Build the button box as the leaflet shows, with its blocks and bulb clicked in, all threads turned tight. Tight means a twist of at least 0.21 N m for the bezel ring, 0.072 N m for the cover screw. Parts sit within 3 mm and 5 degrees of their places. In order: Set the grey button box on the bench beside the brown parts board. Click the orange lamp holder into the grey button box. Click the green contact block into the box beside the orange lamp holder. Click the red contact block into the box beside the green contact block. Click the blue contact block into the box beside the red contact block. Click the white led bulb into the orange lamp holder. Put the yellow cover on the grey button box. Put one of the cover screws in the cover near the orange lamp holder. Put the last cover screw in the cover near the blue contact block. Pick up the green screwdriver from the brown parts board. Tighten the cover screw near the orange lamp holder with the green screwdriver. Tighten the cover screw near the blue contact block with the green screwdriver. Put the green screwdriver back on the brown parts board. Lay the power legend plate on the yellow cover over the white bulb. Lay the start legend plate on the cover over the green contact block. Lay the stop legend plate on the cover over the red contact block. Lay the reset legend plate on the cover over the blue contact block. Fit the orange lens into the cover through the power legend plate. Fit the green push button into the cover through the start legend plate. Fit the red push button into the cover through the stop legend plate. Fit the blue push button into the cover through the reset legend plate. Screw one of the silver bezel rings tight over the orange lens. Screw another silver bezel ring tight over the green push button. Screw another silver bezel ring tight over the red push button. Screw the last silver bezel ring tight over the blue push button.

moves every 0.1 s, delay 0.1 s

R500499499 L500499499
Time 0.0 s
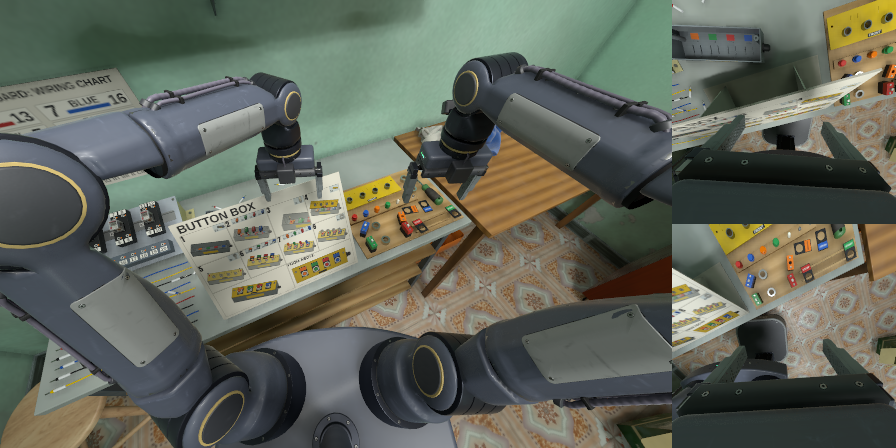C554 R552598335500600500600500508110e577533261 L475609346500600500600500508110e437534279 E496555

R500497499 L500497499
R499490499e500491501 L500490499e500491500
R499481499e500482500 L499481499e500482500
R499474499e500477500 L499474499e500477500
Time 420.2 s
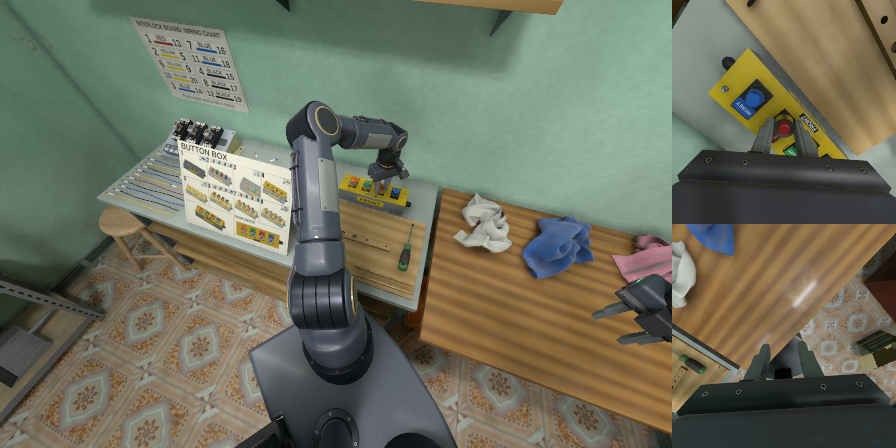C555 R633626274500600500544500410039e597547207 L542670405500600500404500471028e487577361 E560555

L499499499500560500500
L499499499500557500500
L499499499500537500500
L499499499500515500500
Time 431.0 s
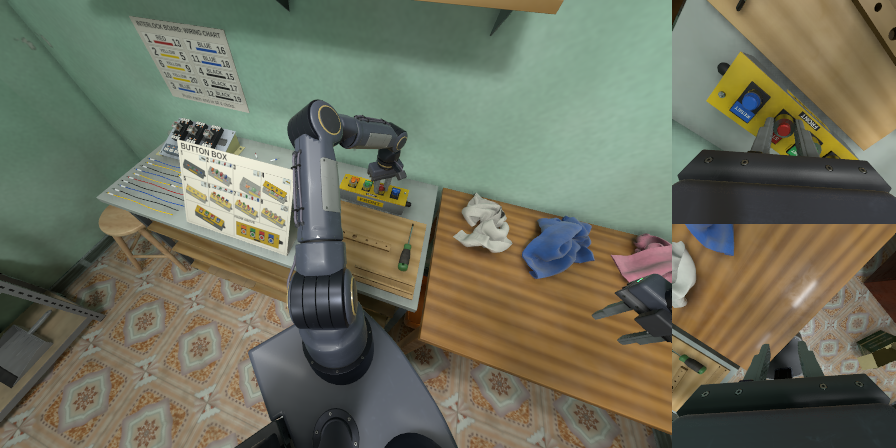C555 R633626274500600500544500410039e597547207 L542670405500600500404500471029e488575360 E560555

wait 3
L501499498
hold
hold
L501500498500505500500
L501501498500509500500
L500501498500508500500
hold
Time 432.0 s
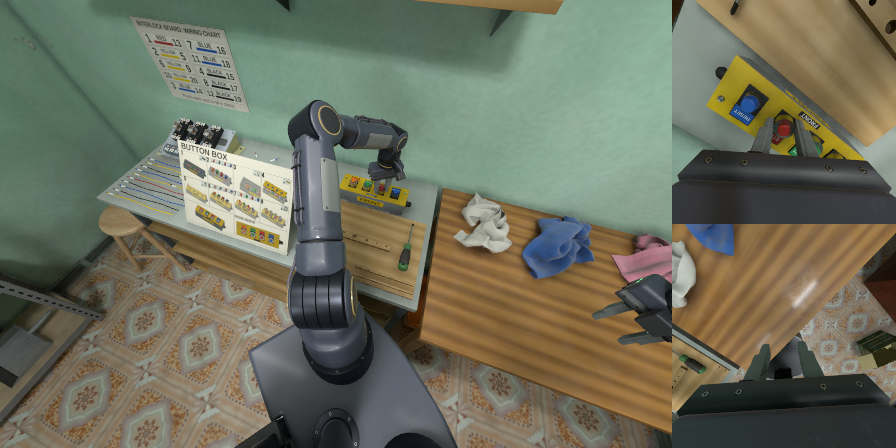C555 R634626274500600500544500410039e597547207 L542671405500600500403500477029e489576361 E560555

hold
L500500499
L500499499500500500510
hold
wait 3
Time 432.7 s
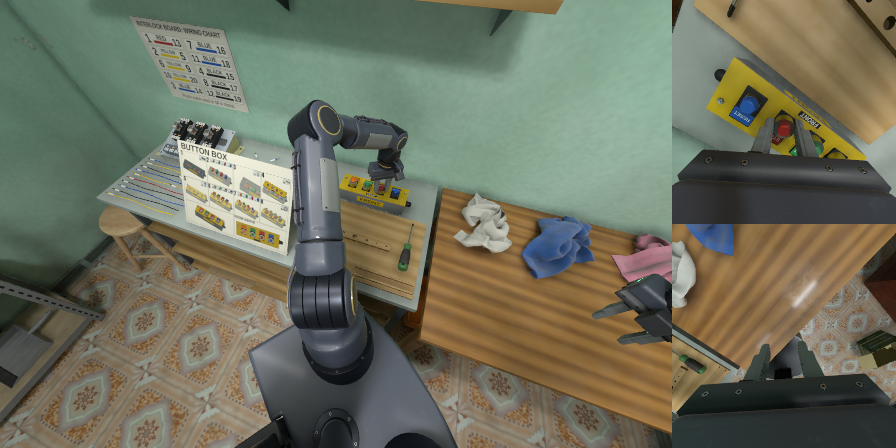C555 R634626274500600500544500410039e597547207 L542670405500600500402500479029e488576360 E560555

L500498499
hold
hold
hold
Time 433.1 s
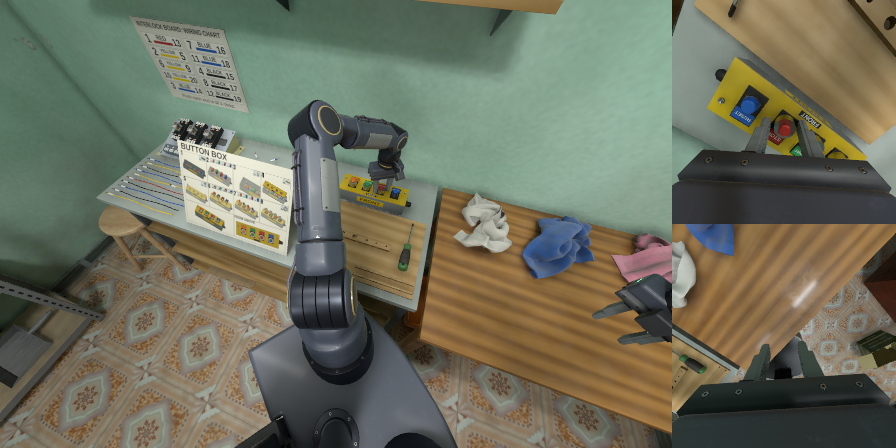C555 R633626274500600500544500410039e597547207 L542670405500600500402500479039e488576360 E560555

L499499499500500500462
hold
hold
hold
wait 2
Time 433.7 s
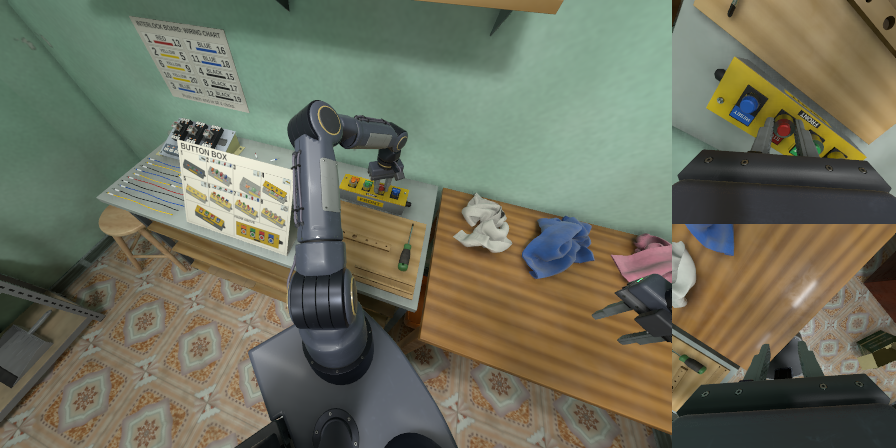C555 R633626274500600500544500410039e597547207 L542670405500600500402499479029e488576360 E560555

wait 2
L500500498501505500500
L500501498501510500500
L500501498500514500500
L500502498499514500500
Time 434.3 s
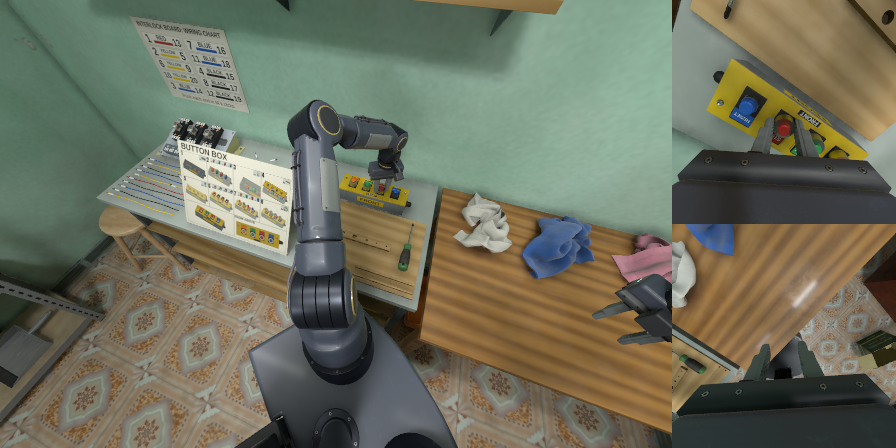C555 R633626274500600500544500410039e597547207 L542670405499600501401500484029e488575360 E560555

L500502499500510499500
hold
L500502499500503500500
hold
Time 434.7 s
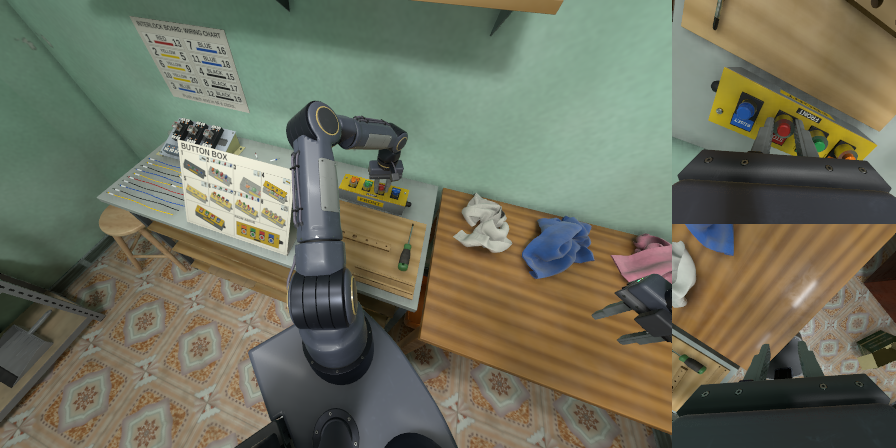C555 R634626274500600500544500410039e597547207 L542670405500600500400500496029e488576361 E560555

hold
L500500499
L500499499500501500510
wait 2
L499499498500501500500
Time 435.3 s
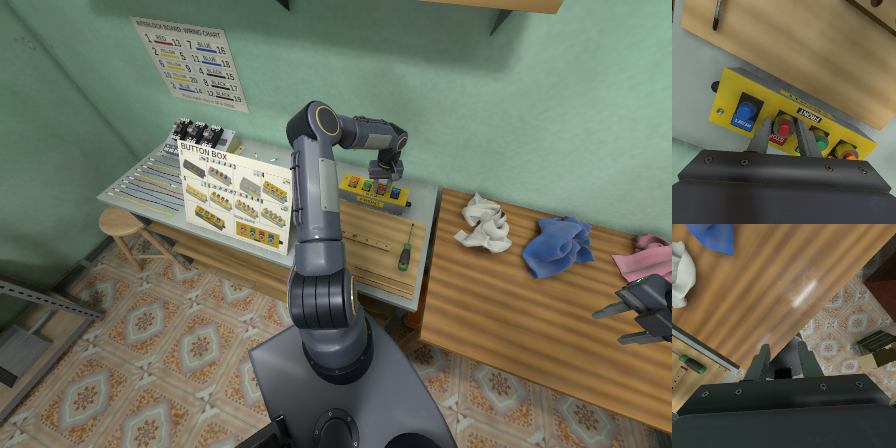C555 R634626274500600500544500410039e597547207 L542670405500600500400500497039e488576361 E560555

L499498498
hold
hold
hold
L500490499
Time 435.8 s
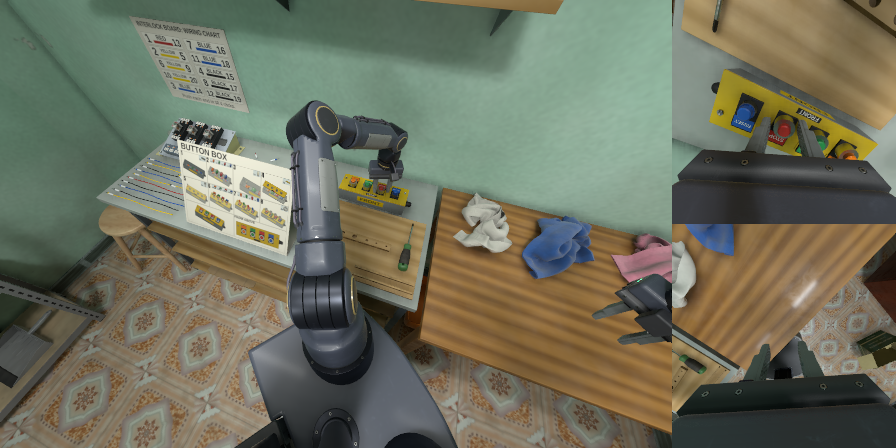C555 R633626274500600500544500410039e597547207 L542670405500600500400500498038e487576361 E560555

L499480498500499500500
L494467493500493500500e492482490
L488462486500486500503
L480469477500476500500
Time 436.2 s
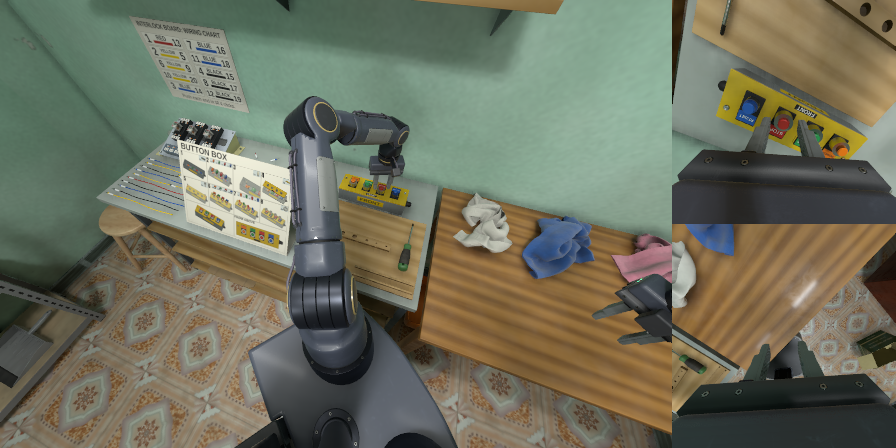C555 R633626274500600500544500410039e597547207 L542665404500600500400500496038e486572358 E560555

L474482469500467500500
L468493463500461500500
L465498460500457500500
L464499457499454500500
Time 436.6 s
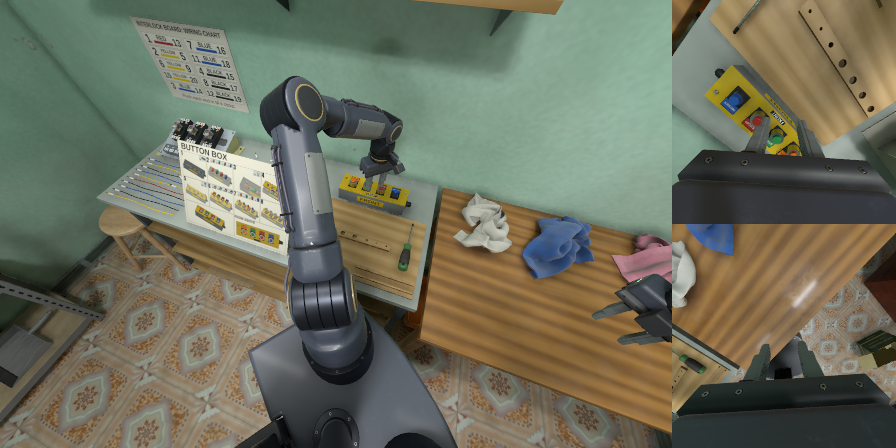C555 R633626274500600500544500410039e597547207 L531655393500600501412500453038e480557347 E560555

L463499456499453500500
L463499457500454500500
L462499457500453500500
L464499458500454500500
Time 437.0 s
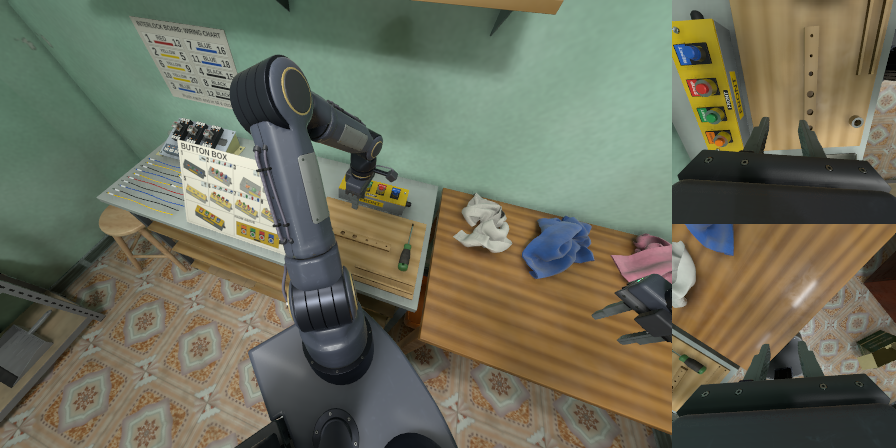C555 R634626274500600500544500410039e597547207 L518655378500600500452500412041e477544332 E560555

L463499457499454500500
L463499457499454500500
L464499459500455500500
L467503462500458500500
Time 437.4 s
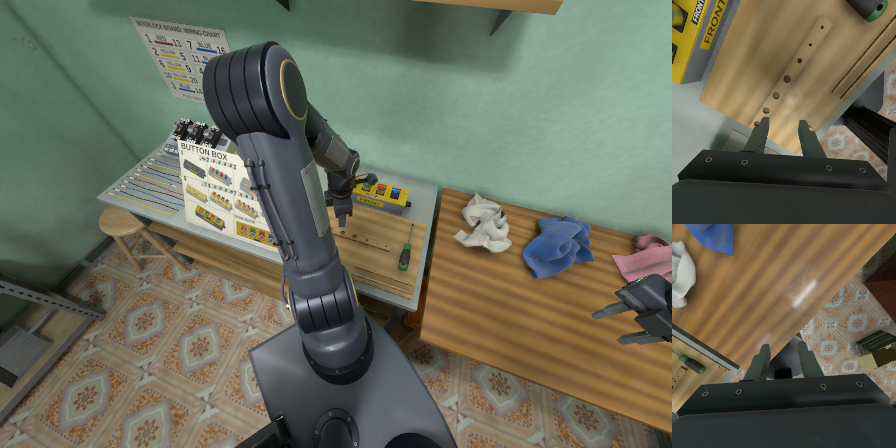C555 R634626274500600500544500410039e597547208 L501655358500600500524500403041e478535315 E560555

L469508464500462500500
L476519472499470500500
L482529480499479500500
L490534489499489500500
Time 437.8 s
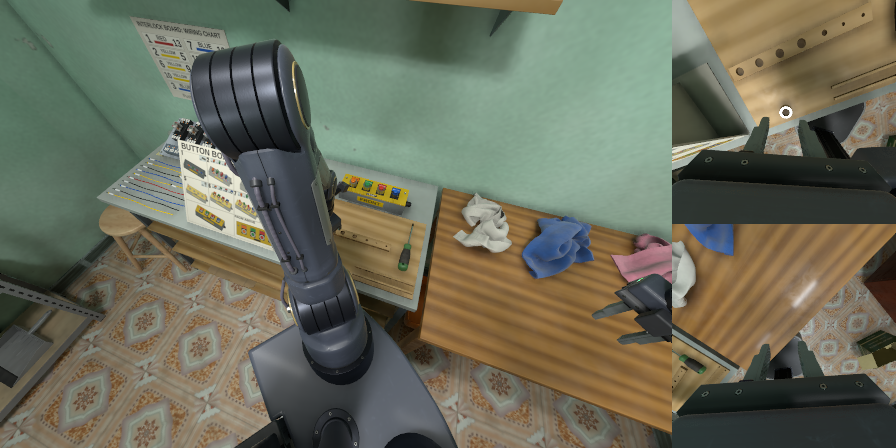C555 R634626275500600500544500410039e597547208 L489659345500600501571500429041e480532307 E560555

L495534495500495500500
L500527499e488518535
L501521499e492515527
L500511499
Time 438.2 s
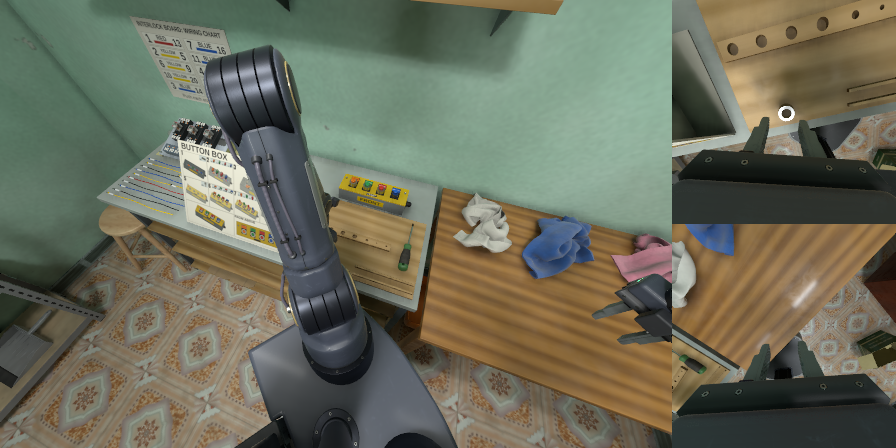C555 R634626274500600500544500410039e597547208 L486671342500600500578500438041e475538322 E560555

hold
hold
hold
hold
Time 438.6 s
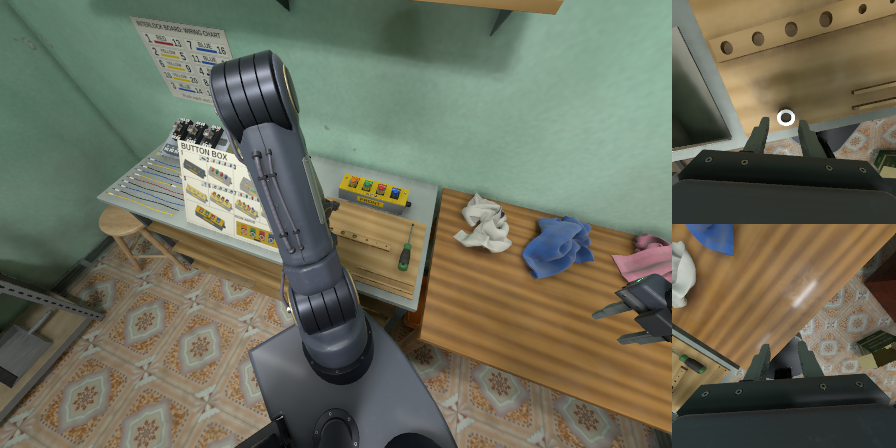C555 R634626274500600500544500410039e597547208 L487675342500600500578500438041e474541325 E560555

hold
L499499500
hold
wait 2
L500509499
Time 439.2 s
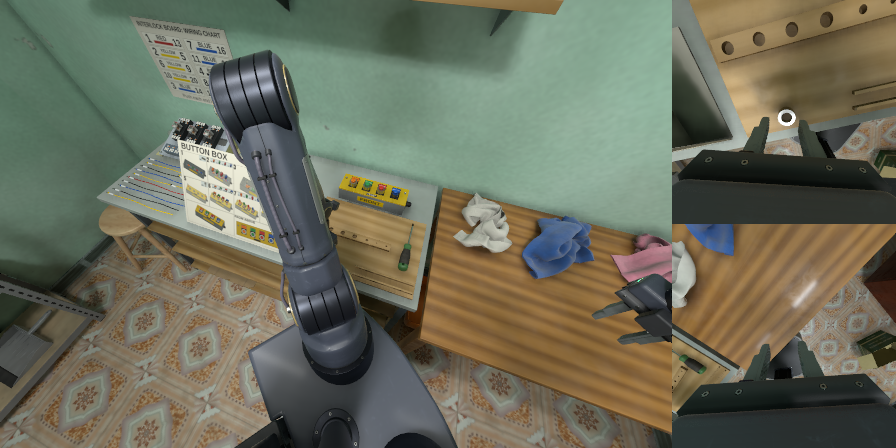C555 R634626274500600500544500410039e597547208 L486675342500600500578500438041e474541325 E560555

L501519498
L501523498
L500520498
L500512499
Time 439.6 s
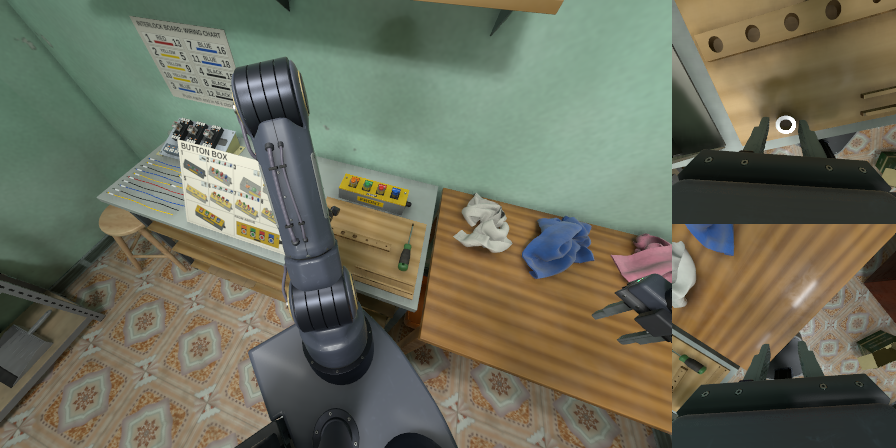C555 R634626274500600500544500410039e597547207 L487682341500600500578500437041e477545333 E560555

L500504499
hold
L499499499500500500460
hold
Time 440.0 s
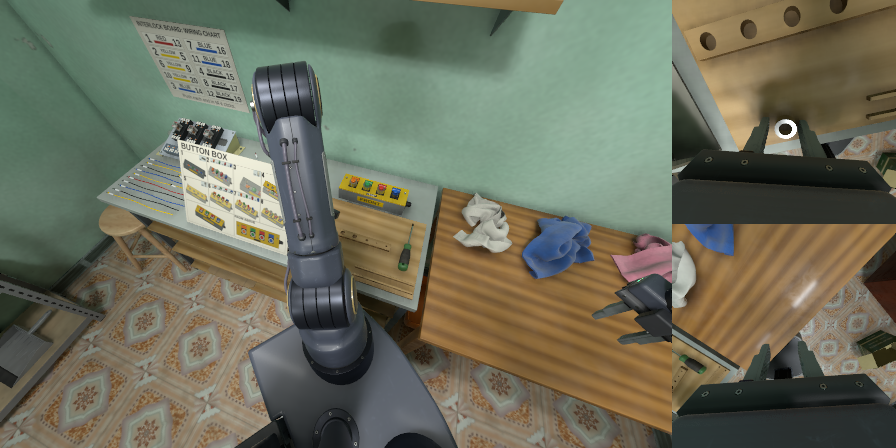C555 R634626274500600500544500410039e597547208 L487685341500600500578500437041e481548338 E560555

hold
hold
hold
hold
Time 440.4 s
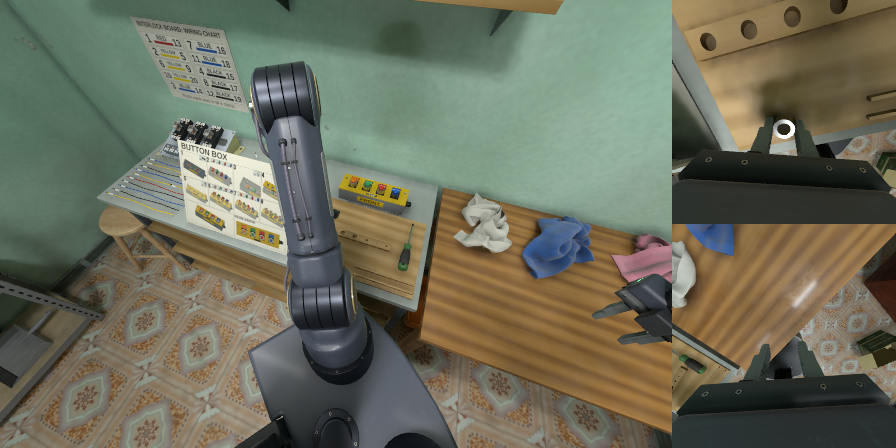C555 R634626274500600500544500410039e597547207 L487685341500600500578500437029e481548338 E560555

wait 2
L500490499
L499479499
L498465499
L499456499500500500500
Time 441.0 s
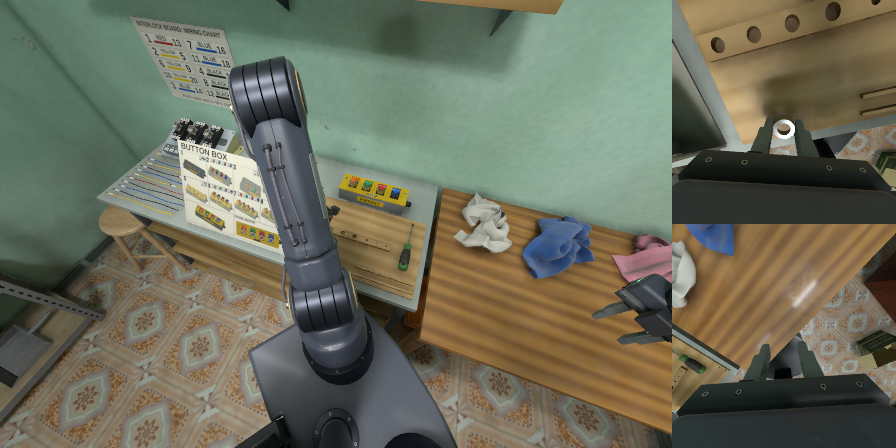C555 R634626274500600500544500410039e597547207 L487681341500600500578500438029e476545332 E560555

L504449502500495500500
L512447507500489500500
L522459516500479499500
L530475524500469499500
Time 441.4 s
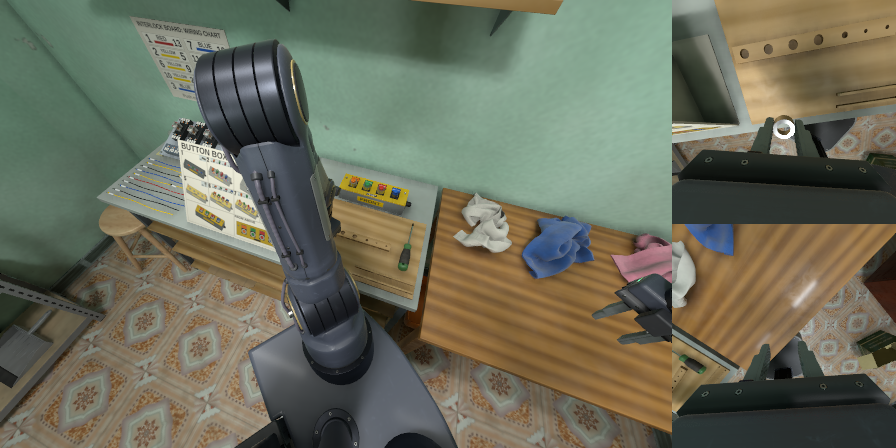C555 R634626275500600500544500410039e597547208 L489659344499600501584501446029e479532309 E560555

L534490529500462499500
L536497532500460500500
L537499533500458500500
L538500533500457499500
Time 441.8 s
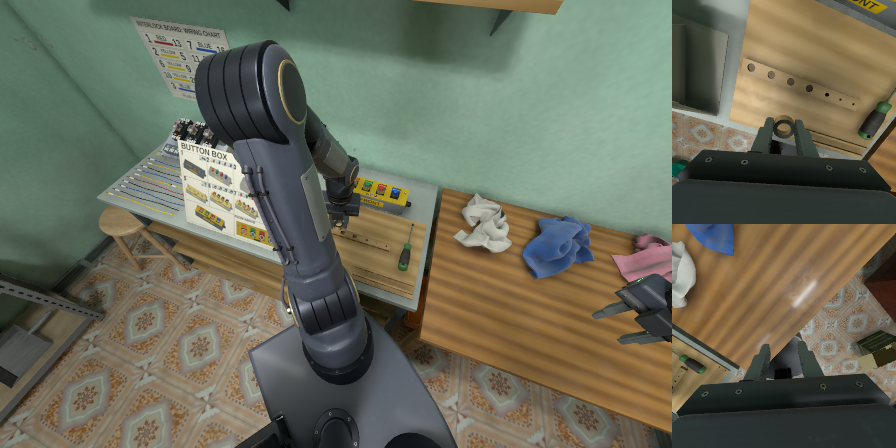C555 R634626274500600500544500410039e597547208 L504655356499600499600501496029e478534313 E560555

L541499534501454499500
L542500535501453500500e505522540
L543499536501452500500e511523539
L543499537501452500500
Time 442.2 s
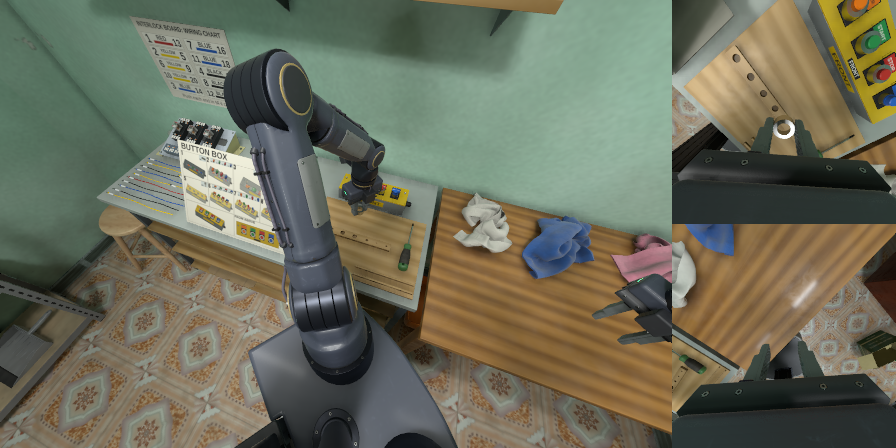C555 R634626274500600500544500410039e597547207 L521655370500600500582500557029e477542329 E560555

L542499536501452500500
L541499535501452500500
L541499535501453499500
L540500533501456499500e531523523
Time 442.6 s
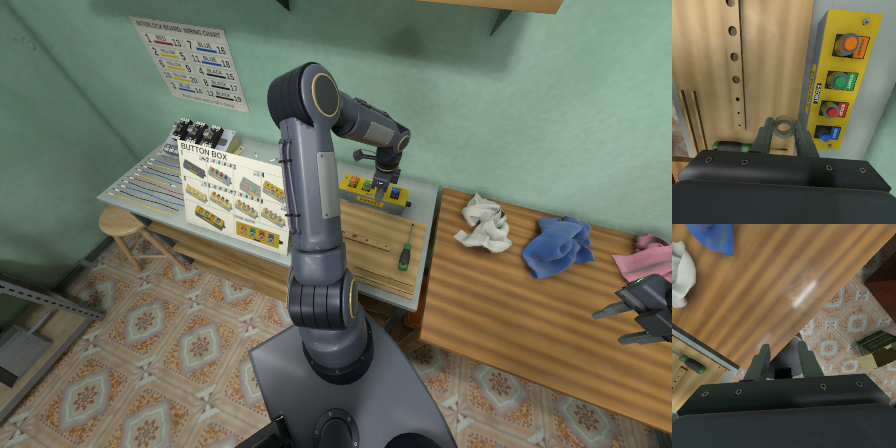C555 R634626274500600500544500410039e597547207 L538654386500600500527500596029e487551342 E560555

L536504530501460500500e530524521
L531510526501464500500
L524516520501472500500
L512518510501485500500
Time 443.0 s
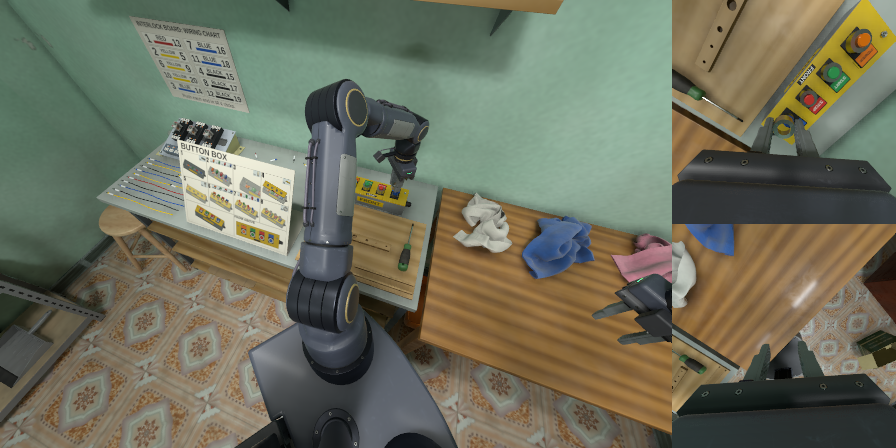C555 R633626274500600500544500410039e597547207 L553658398500600500472500596029e499561351 E560555

L503514503
L500507499
L499501498500500499500
hold
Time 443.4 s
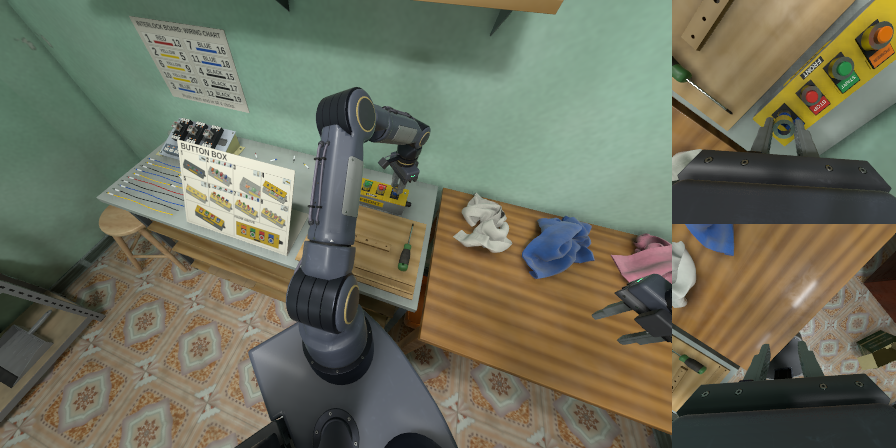C555 R633626274500600500544500410039e597547207 L555663400500600500465499594029e504565354 E560555

hold
L500499499
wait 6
L500499499
L500500500
L499502500
L499503500
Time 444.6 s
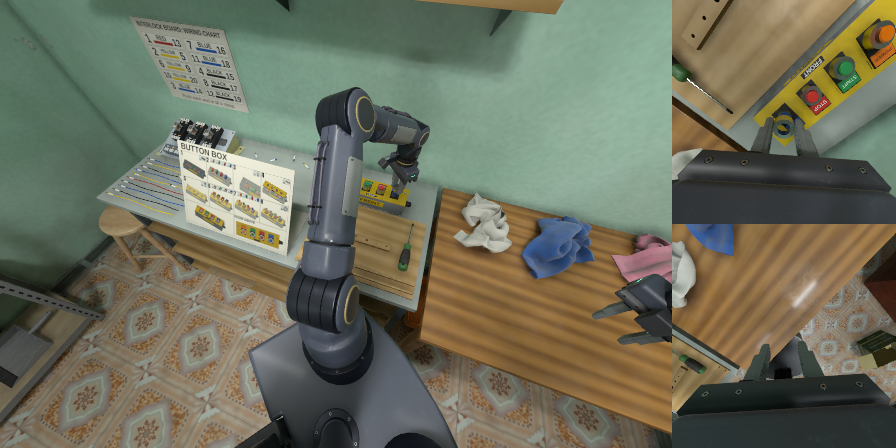C555 R633626274500600500544500410039e597547207 L555663400500600500464500593029e504565354 E560555

L499504499
L500504499
L500504498
L499504499
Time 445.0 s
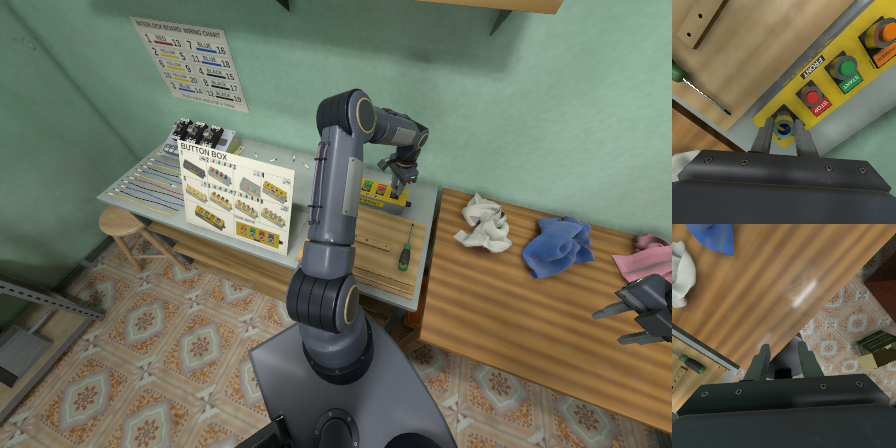C555 R633626274500600500544500410039e597547207 L555665400500600500464500593029e504566355 E560555

L499504499
L499504499
L500504499
L500504499
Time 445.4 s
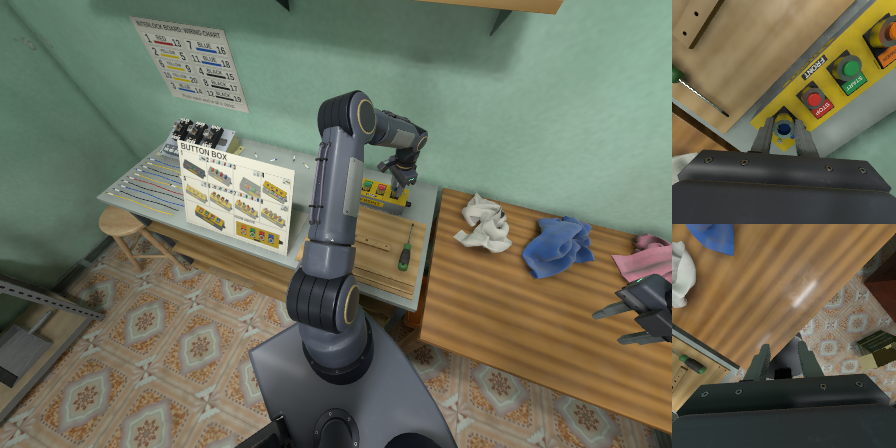C555 R633626274500600500544500410039e597547207 L555667400500600500464500593029e504567355 E560555

L500504499
L500504499
L500499499
hold
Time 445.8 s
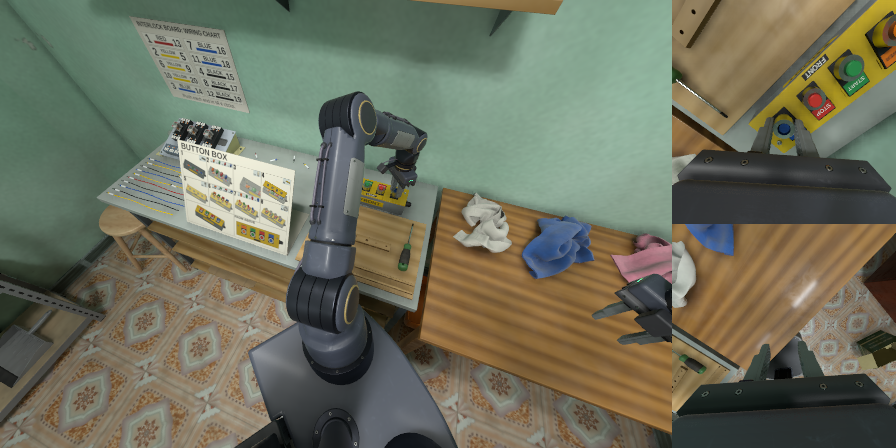C555 R633626274500600500544500410039e597547208 L555668401500600500464500593029e505568356 E560555

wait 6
L500500499
L499501499
L498501499
hold
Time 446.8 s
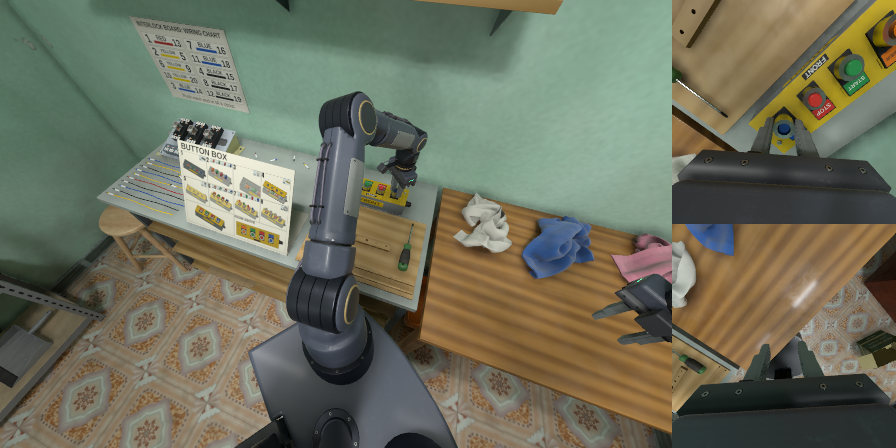C555 R633626274500600500544500410039e597547207 L555668400500600500464500593029e505568356 E560555

L497501498
hold
L498501497
L500499497
L501500497
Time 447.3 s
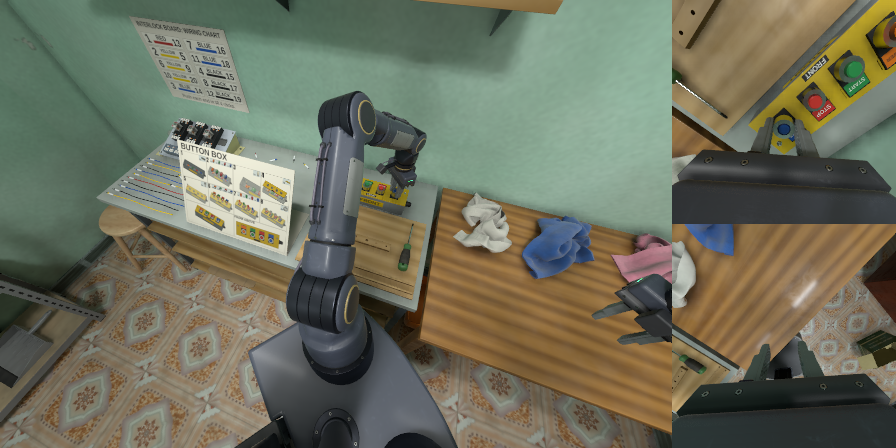C555 R633626274500600500544500410039e597547207 L554668400500600500464500593029e505568355 E560555

L501500498
L501500499
hold
L500499500
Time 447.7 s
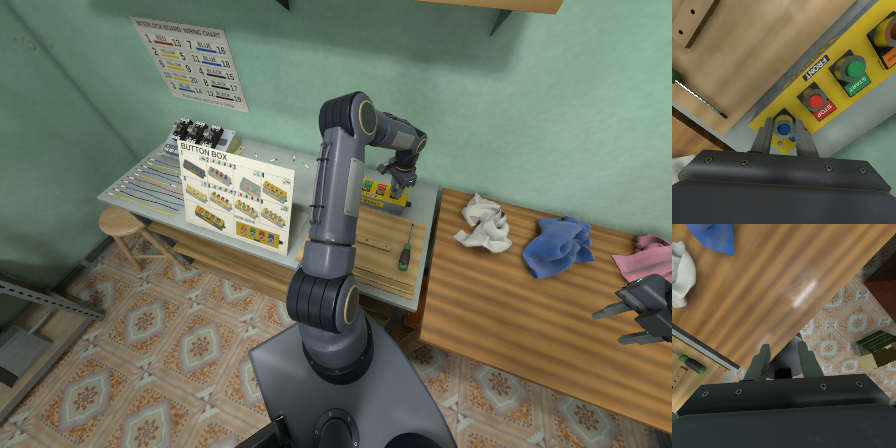C555 R633626274500600500544500410039e597547207 L555669400500600500464500593029e505568355 E560555

L500500499
L499500499
hold
hold
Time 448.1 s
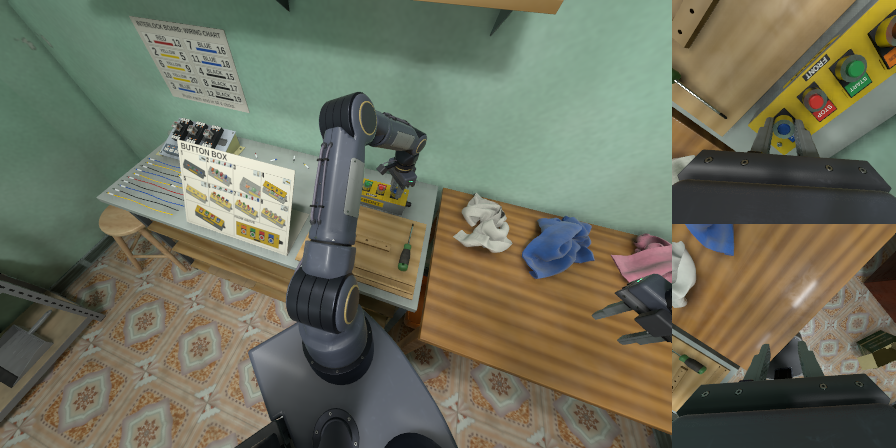C555 R633626274500600500544500410039e597547207 L555669400500600500464500593029e505568356 E560555

hold
L500500499
L500501499
hold
L500499499
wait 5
L500499499500524500500
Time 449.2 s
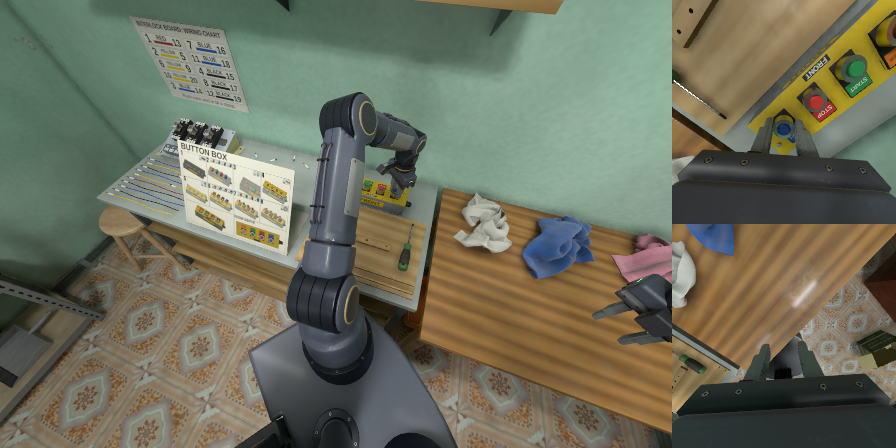C555 R633626274500600500544500410039e597547207 L555669400500600500464500593029e505568356 E560555

L500499499500548500500
L500499499500559500500
L500499499500559500500e489510507
L500499499500560500500
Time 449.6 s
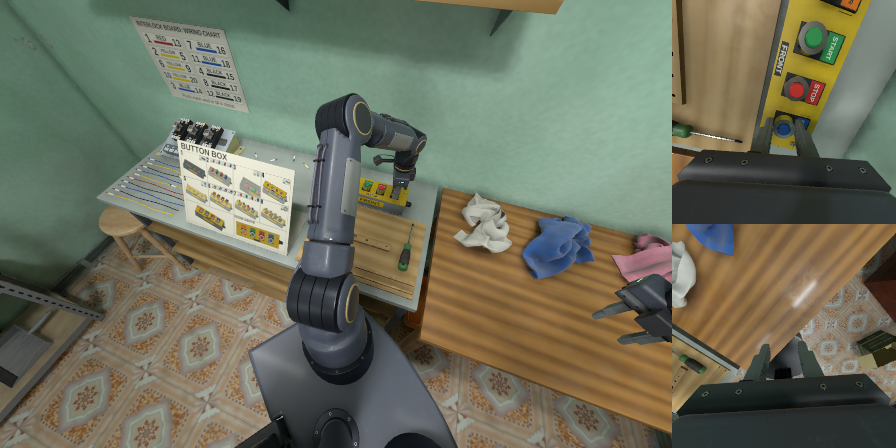C555 R633626274500600500544500410039e597547207 L555669400500600500526500596029e503570357 E560555

L500499499500560500500
L500499498500560500500e491510506
L500499498500559500500
L500499498500560500500
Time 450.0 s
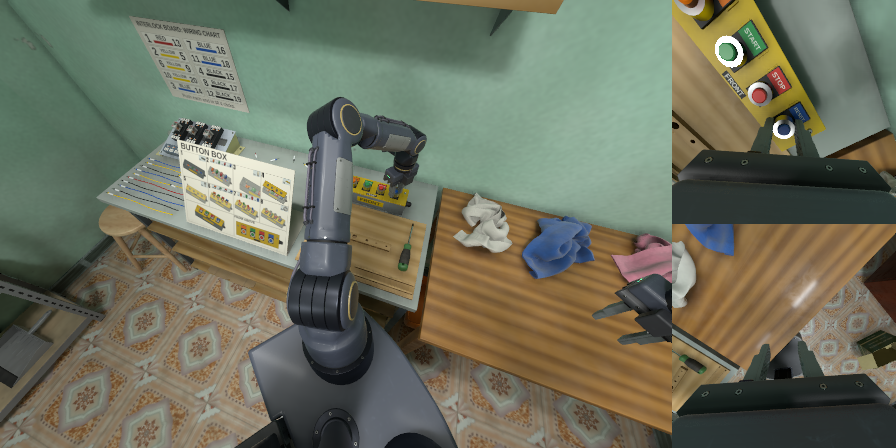C555 R633626274500600500544500410039e597547207 L555669400500600500590500544029e499573359 E560555

L500499498500560500500e492511506
L500499498500561500500
L500499498500560500500
L500499498500559500500e494511505
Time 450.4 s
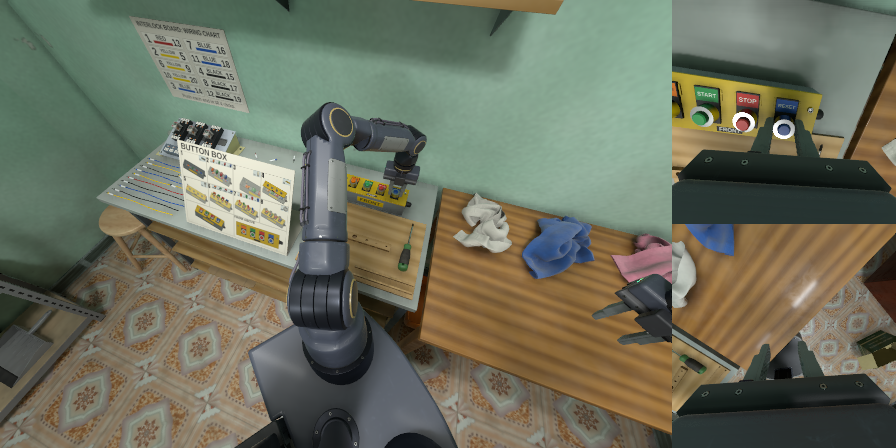C555 R633626274500600500544500410039e597547207 L555670400500600500596500471029e495577361 E560555

L500499498500560500500
L499499498500559500500
L499499498500560500500e494511504
L499499498500559500500
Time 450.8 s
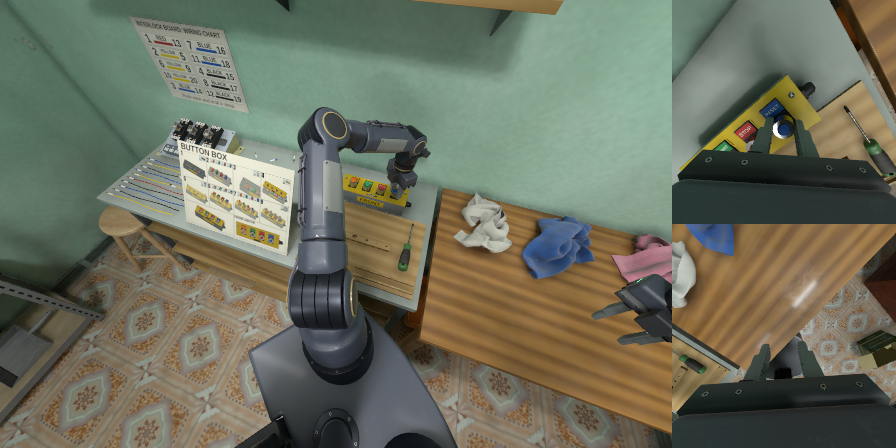C555 R633626274500600500544500410039e597547207 L555670400500600500533500405029e492581363 E560555

L499499499500560500500
L499499499500559500500e496511504
L499499499500559500500
L499499499500560500500
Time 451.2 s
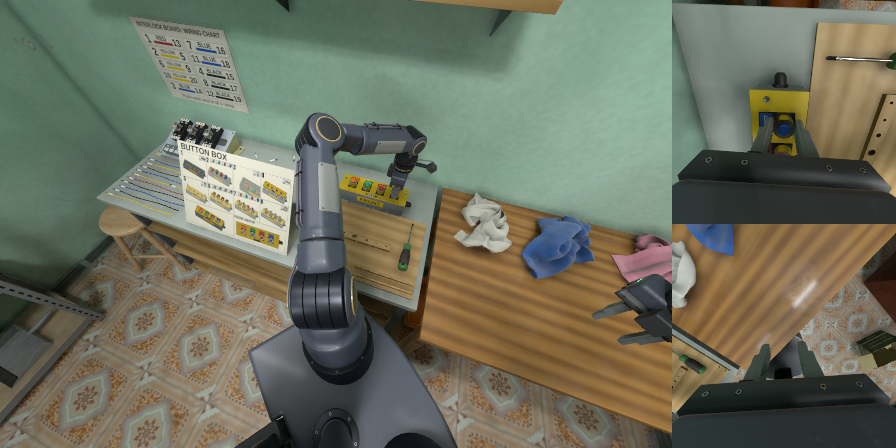C555 R633626274500600500544500410039e597547207 L555670400500600500450500413029e490585364 E560555

L499499499500560500500e496511503
L499499499500561500500
L499499499500559500500
L499499500500559500500e497509502
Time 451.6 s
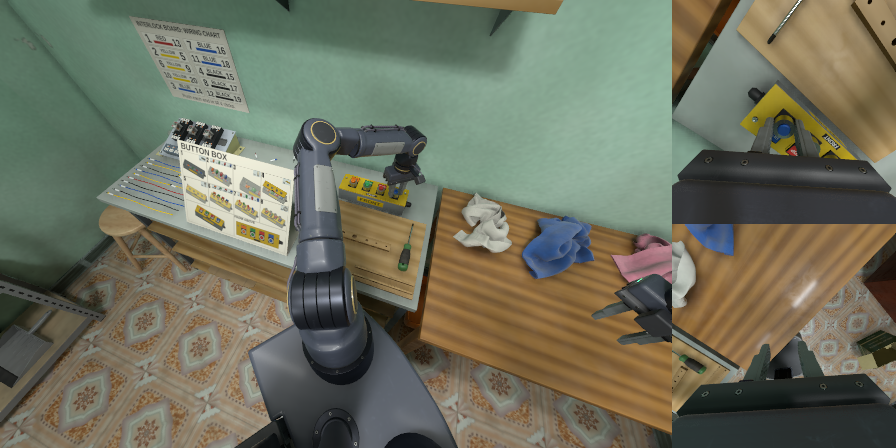C555 R633626274500600500544500410039e597547207 L555670400500600500402500480029e488589365 E560555

L499499500500560500500
L499499500500559500500e497510502
L499499500500556500500
L500499499500537500500
